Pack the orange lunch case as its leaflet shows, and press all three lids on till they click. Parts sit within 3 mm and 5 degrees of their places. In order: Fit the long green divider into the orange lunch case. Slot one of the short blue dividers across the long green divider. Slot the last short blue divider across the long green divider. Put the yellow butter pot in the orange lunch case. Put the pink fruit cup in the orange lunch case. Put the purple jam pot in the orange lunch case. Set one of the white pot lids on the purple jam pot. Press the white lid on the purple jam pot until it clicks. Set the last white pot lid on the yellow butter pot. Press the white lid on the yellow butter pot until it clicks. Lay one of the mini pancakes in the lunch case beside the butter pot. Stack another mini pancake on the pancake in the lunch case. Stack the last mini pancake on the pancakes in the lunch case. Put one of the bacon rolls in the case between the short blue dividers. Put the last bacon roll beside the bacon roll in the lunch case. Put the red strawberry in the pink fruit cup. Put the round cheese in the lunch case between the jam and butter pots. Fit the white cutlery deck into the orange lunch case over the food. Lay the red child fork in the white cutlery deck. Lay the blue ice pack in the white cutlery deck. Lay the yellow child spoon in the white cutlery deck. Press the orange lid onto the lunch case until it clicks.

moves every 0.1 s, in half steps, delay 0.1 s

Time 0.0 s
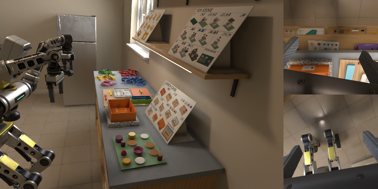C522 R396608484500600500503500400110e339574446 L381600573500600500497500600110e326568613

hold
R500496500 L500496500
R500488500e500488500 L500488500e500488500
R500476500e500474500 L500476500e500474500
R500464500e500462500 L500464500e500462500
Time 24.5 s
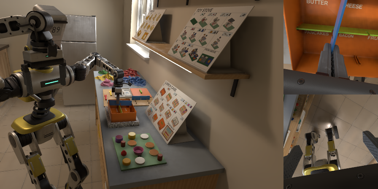C522 R423566408500600500443500418110e354532411 L466653573500600500519500402002e415583621

L502536499502488499500
L500536500
L500534500500500500500
L500532500
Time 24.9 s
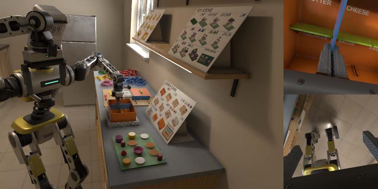C522 R423566408500600500443500418110e354532411 L466661573500600500527500404002e418583620

L500530500e512506499
L500524500e506510501
Le503504500
L500506500
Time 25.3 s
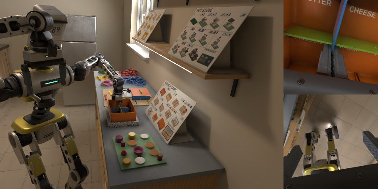C522 R423566408500600500443500418110e354531411 L466666573500600500527500404002e419584620

hold
hold
L500506500500500500512
hold
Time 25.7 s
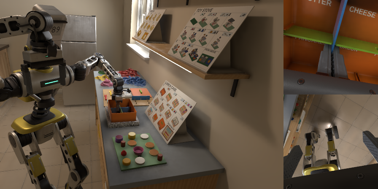C522 R423566408500600500443500418110e354531411 L466666573500600500527500404014e419584620

hold
hold
L500482500
L500454500
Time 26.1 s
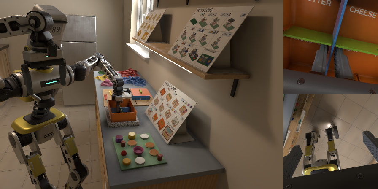C522 R423566408500600500443500418110e354531411 L466665573500600500527500404014e419584620

L500430500
L500416500
L508422517e471502505
L525438549e472504504
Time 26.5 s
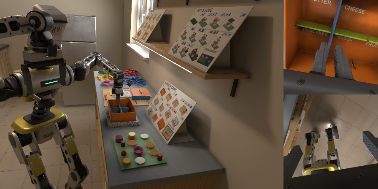C522 R423566408500600500443500418110e354532411 L467649574500600500527500404014e413583621

L543462578500502500526e483502501
L555488597e491504502
L558508604500502500500e503502500
L558518607500504500500e514502499
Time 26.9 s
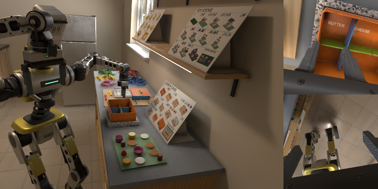C522 R423566408500600500443500418110e354532411 L477645593500600500526500403040e411584621

L558524607e526504498
L558528607e533510497
L558528607502502499500e546512494
L561528607502504499500e554516491
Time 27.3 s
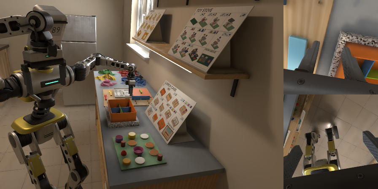C522 R423566408500600500443500418110e354531411 L489650617500600499524499403040e418585621

L558528604
L556526601502502499500
L550524590503502500500
L542520574503502500500
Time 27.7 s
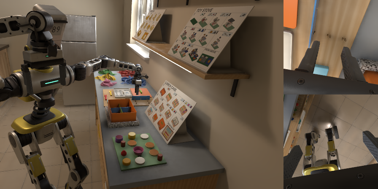C522 R423566408500600500443500418110e354531411 L501655638499600499522499403040e434589616

L530514552
L515506526503502498500
L506502508
hold
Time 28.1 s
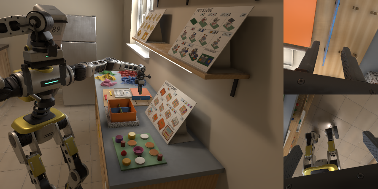C522 R423566408500600500443500418110e354531411 L505657645500600500521500402040e441590613

hold
L496520501500500500492
L491540502
L494546502500500500492
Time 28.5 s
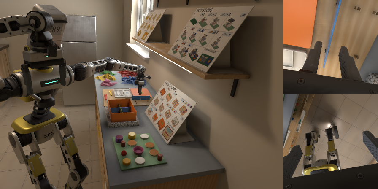C522 R423566408500600500443500418110e354531411 L504661645500600500521500402032e442590613

L497544500
L500534500
L500524500
hold
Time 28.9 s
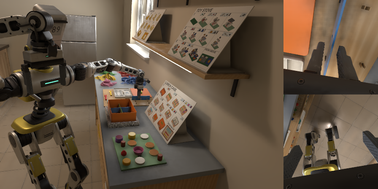C522 R423566408500600500443500418110e354531411 L504669645500600500521500402024e444591611

L500502500500500500492
hold
L500500500500500500493
hold
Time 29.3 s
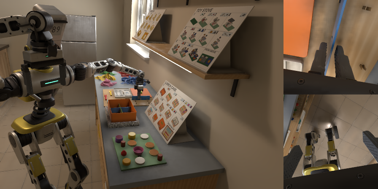C522 R423566408500600500443500418110e354531411 L504669645500600500521500402008e444591611

L500500500500500500497
hold
L500496500500500500497
L500468497
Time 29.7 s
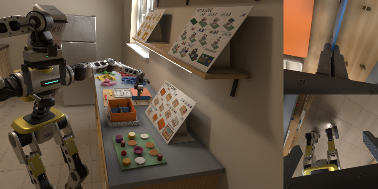C522 R423566408500600500443500418110e354531411 L504669645500600500521500402002e444591611

L497440490e465494520
L486430463498498501500
L474434434
L466446410500498500500
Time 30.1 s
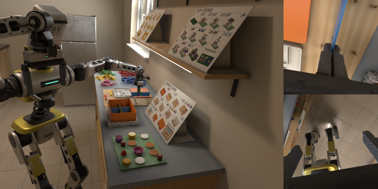C522 R423566408500600500443500418110e354532411 L501656638500600500522500402002e433589617

L462458395e433486521
L459466388498498501500e445490514
L459468385e459490509
L458468383498498501500e469492506
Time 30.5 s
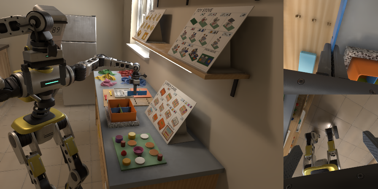C522 R423566408500600500443500418110e354532411 L493647615500600501523501403002e421586620

L458470383e478496504
L458476383498496501500e491498502
L459484382e503498500
L458492381497498502500e516500498
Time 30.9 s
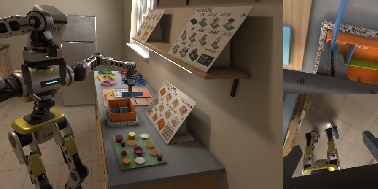C522 R423566408500600500443500418110e354532411 L484641590501600501525501403002e418585620

L457498379e531504494
L457500379497498502500e544510491
L458500383
L465502403498498501500
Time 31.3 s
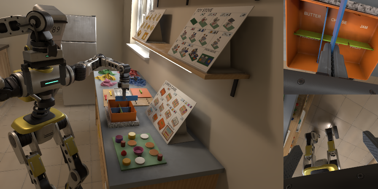C522 R423566408500600500443500418110e354531411 L475641564501600500526500404002e427586619

L474502427
L484502459
hold
L499500498
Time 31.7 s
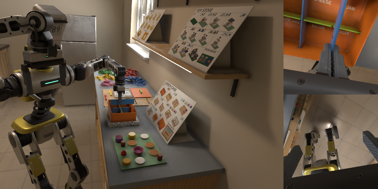C522 R423566408500600500443500418110e354531411 L471641555500600500527500404002e434587616

hold
L502500499500502500500
L502510503500516500500
L501522507500532500500
L498532507500532500500
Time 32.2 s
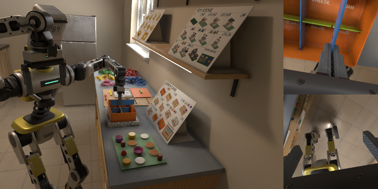C522 R423566408500600500443500418110e354531411 L471643555500600500515500401002e433586616

L498536504500520500500
L500536500500500500500
L502534496500482500500
L502532496500472500500
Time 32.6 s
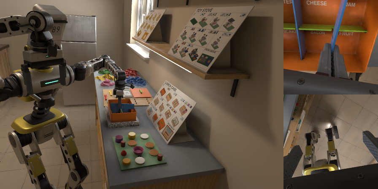C522 R423566408500600500443500418110e354531411 L471651555500600500513500401002e434586616

L501532494500470500500
L500534497500480500500
L500536500
L500536500e508508497
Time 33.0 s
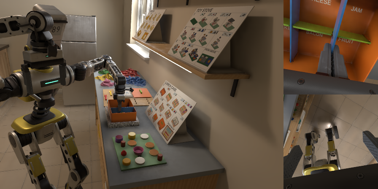C522 R423566408500600500443500418110e354531411 L471659555500600500527500404002e436586615

L500534500
L500532500
L500528500
L500518500
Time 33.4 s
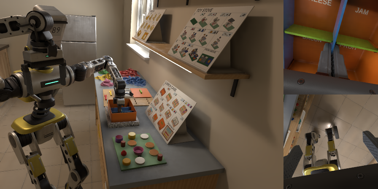C522 R423566408500600500443500418110e354532411 L471666555500600500527500404002e438587614

hold
hold
L500504500500500500512
hold
hold
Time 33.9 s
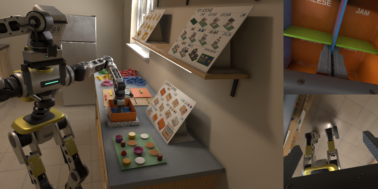C522 R423566408500600500443500418110e354532411 L471666555500600500527500404014e439587614

hold
L500496500
L500474500
L500446500
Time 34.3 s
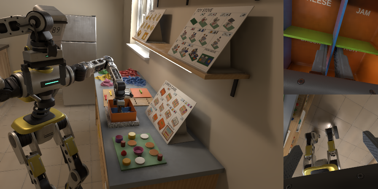C522 R423566408500600500443500418110e354532411 L471666555500600500527500404014e438587614

L497426500
L500420497500498500500
L512428476500492500500
L524442449500484500500
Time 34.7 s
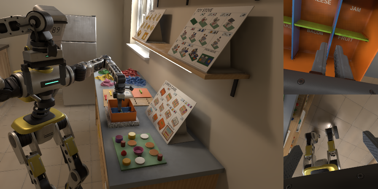C522 R423566408500600500443500418110e354532411 L472650554500600500528500404014e436587615

L537468421500476500500
L545494402501472502540
L548516395501470502540
L546532396500468500527e589524413
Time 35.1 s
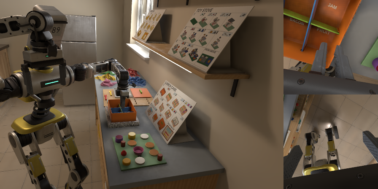C522 R423566408500600500443500418110e354532411 L480645536500600500545500411044e458593601

L544542400499468498500e572522414
L545546402499470498500e563522408
L545550404499470498500
L545548407499472498500
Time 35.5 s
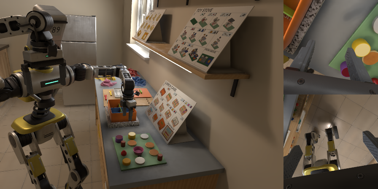C522 R423566408500600500443500418110e354532411 L490654514499600500565501424056e472598581

L536542422499476498500
L527532444499482498500
L515518471499490498500
hold
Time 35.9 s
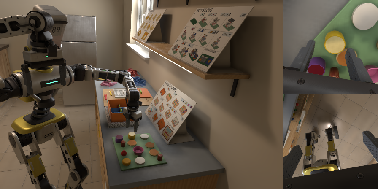C522 R423566408500600500443500418110e354532411 L497661499500600500576500435056e477602568

hold
hold
hold
hold
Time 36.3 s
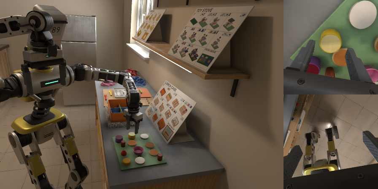C522 R423566408500600500443500418110e354532411 L497662499500600500576500435056e476602568

L500524500
L500546500
L500546500
L502532499
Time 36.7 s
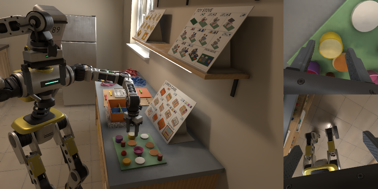C522 R423566408500600500443500418110e354532411 L497669499500600500576500435056e476604568

L502518499
hold
L500500500
L500498500500500500497
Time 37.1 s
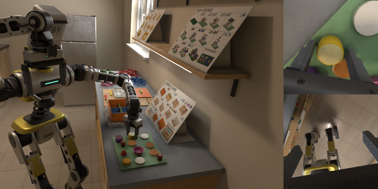C522 R423566408500600500443500418110e354532411 L497671499500600500576500435056e476605567

hold
L500500500500500500497
hold
L500500500500500500497
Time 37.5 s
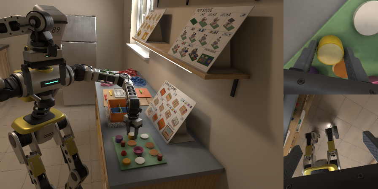C522 R423566408500600500443500418110e354532411 L497671499500600500576500435050e476605567

hold
L500500500500500500497
hold
L500500500500500500497
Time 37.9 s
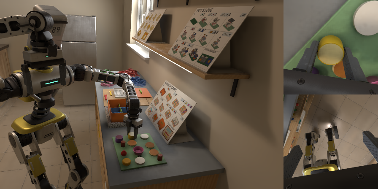C522 R423566408500600500443500418110e354532411 L497671499500600500576500435043e476605567

hold
L500496500
L499470506
L497444515
L490432543500496500500
L486434569500494500500
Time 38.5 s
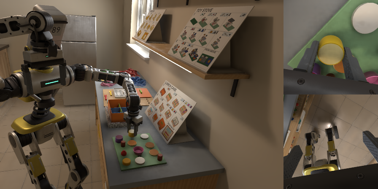C522 R423566408500600500443500418110e354532411 L496663501500600500576500436043e475601572

L481440590501494502500
L480448599501494502500
L478452603500494500500
L477456604500492500500
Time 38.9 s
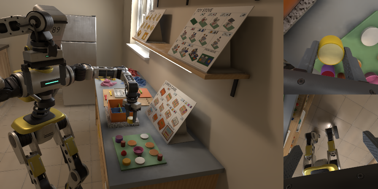C522 R423566408500600500443500418110e354532411 L492651521500600500580500439043e466595591

L478466606501492502500
L478478608501492502500
L477490611501492502500
L477496611500494500500
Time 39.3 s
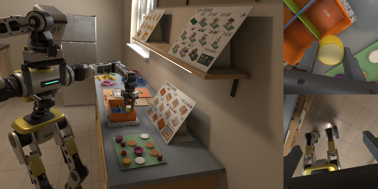C522 R423566408500600500443500418110e354532411 L487644544500600500583500444043e448589609

L479500613500494500500e402482556
L476500612501492502500e403488545
L477500611501492502500
L479500607500492500500
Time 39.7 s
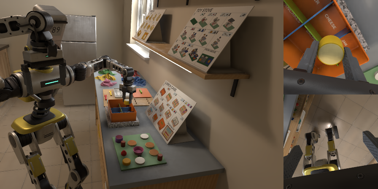C522 R423566408500600500443500418110e354531411 L482644569500600500586500449043e427586619

L482500588502494499500
L486500564502496499500
L495500532
L499500511501498502500
